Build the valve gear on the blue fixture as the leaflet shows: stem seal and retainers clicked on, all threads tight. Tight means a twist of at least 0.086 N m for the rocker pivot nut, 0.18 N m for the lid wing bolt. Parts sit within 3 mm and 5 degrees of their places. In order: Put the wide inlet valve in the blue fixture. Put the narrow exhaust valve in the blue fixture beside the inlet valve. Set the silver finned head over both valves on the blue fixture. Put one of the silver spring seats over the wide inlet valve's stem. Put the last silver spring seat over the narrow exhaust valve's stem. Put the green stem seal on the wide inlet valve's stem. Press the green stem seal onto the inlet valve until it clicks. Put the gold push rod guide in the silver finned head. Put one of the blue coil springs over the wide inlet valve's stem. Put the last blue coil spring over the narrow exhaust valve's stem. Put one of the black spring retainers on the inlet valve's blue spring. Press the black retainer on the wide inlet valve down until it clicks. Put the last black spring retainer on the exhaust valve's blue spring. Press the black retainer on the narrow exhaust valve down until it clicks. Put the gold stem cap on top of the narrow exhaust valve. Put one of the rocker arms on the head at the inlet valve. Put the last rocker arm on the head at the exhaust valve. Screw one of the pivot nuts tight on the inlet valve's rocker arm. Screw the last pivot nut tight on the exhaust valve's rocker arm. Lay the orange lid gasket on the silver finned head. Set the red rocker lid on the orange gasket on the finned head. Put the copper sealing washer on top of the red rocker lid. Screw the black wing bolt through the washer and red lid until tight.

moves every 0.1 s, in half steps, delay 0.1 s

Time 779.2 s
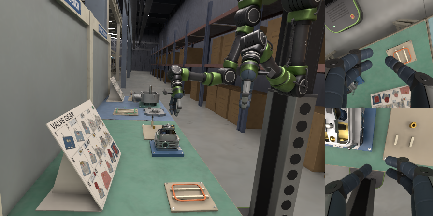C510 R524558552494600498459499591023t500480645i512519647m488520647e604503592 L578522441500600500462500408020t500519645i512482646m488482647e652506495

R483516523500402545500
R484518524509400540500
R481518524516396534500
R479520524525396526500
R476522524530396522500
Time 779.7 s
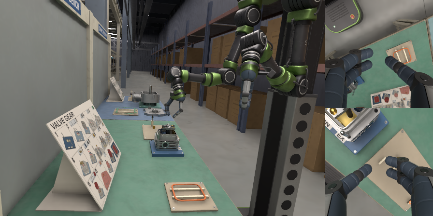C510 R519562557472595489412478542023t500480645i512519647m488520647e604503592 L578522441500600500462500408020t500519645i512482646m488482647e652506495

R476522524534396518500
R476522524536396514500
R477520523538396510500
R476522524539396505500
R476522524540394503500
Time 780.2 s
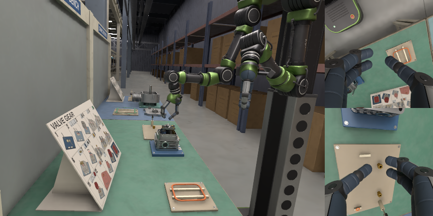C510 R513567561469594489412467466023t500480645i512519647m488520647e598501589 L578522441500600500461500408020t500519645i512482646m488482647e652506495

R476524524538394498500
R476524524536394492500
R474524522535396488500
R473524524531396484500
R474526522528394481500
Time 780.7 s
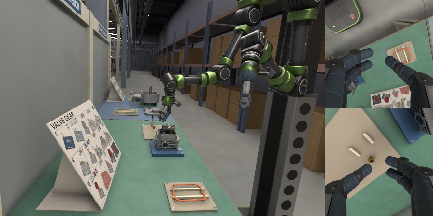C510 R508572566479598493461485409023t500480645i512519647m488520647e593498585 L578522441500600500461500408020t500519645i512482646m488482647e652506495

R476526524523394477500
R476528524519394476500
R474528525514394480500
R476530524509394486500
R480532523505406493500
